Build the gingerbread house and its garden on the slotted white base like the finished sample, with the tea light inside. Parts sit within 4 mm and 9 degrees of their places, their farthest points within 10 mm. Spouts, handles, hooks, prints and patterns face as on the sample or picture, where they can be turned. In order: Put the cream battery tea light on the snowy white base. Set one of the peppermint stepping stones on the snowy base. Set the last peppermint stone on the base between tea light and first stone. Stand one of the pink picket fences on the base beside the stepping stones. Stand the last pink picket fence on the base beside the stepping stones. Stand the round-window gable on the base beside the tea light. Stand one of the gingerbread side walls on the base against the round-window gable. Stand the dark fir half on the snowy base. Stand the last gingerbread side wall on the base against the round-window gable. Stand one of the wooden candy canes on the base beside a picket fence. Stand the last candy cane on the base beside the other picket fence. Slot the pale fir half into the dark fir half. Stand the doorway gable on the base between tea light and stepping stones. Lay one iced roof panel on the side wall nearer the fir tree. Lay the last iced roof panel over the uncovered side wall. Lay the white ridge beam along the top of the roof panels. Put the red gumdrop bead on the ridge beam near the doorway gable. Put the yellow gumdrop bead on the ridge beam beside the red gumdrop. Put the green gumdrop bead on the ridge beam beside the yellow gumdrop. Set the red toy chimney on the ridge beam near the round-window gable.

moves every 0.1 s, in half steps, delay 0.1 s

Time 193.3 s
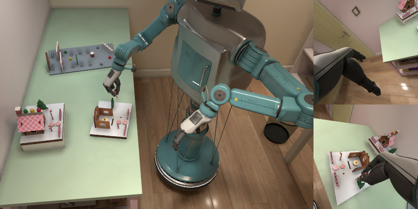C546 R461756501519598499418515445000t515538624i516554626m507545563e491729583 L542715407500600500580500560096t515512623i521394624m504394625e632662402

R520550450501504498500
R511562472
R504564489
R501552498
R500538500
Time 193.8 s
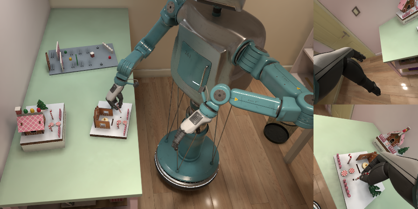C546 R465770491520598500417517447000t515538624i516554626m507545563e495734573 L542715407500600500580500560096t515512623i521394624m504394625e632662402

R500520500
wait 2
R500500500
hold
R500500500497500501500
R502502501494500504500
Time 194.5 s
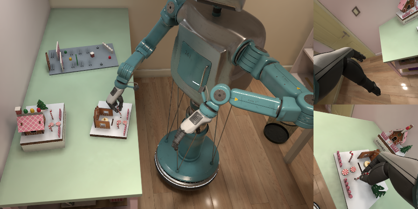C546 R465774491520598499417517447000t515538624i516554626m507545563e497735574 L542715407500600500580500560096t515512623i521394624m504394625e632662402

R501504503491502505500
R501504503490502505500
R501506503492500503500t502511497i502486495
R500512500
R500512500
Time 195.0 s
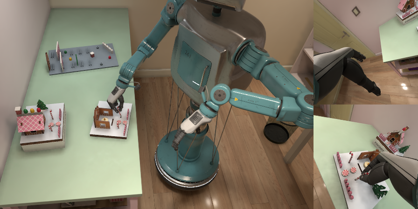C546 R465775491516598492416510447000t515537624i516553626m507545563e499736578 L542715407500600500580500560096t515512623i521394624m504394625e632662402

R500508500
R498504499
R498504499
R498502499499500502500
R500500500500500506500
